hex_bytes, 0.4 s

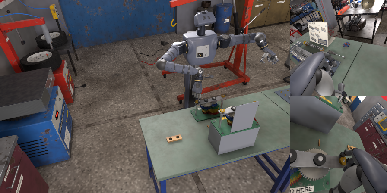R 349 1068 1345, 0 100 0, -27 0 -96, 71, tips 15 -12 123, 22 104 124, 7 44 74, -10 40 66, -22 38 59. L 926 875 1485, -16 94 -31, -90 -1 44, 30, tips 16 -16 107, 16 -78 108, 6 -43 74, -10 -40 66, -22 -39 59. Base. Camera 1230, -5 60 80, 100 9 0

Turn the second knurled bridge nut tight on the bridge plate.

7E28148018008008004458008008007E17D680D8008008008008008008008008008038067FC800800800AF88008008008008008008008008008008008008008008008038007FC
